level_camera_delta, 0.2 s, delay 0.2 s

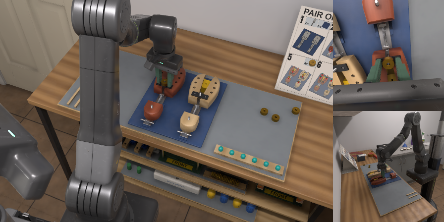R -7 912 866, 0 100 0, -89 0 45, 30. Base. Camera 993, 0 78 63, 100 0 0

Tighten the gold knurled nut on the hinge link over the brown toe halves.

R500499499500496500470
